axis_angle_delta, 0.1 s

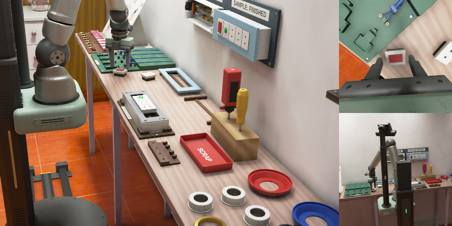R 328 240 45, 0 0 -100, 80 -60 0, 61. Base. Camera -59 -1523 619, 30 86 -40, 95 -32 3

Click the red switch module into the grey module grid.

position: 0.1 -0.1 -0.6
base: 0.0 0.0 0.0
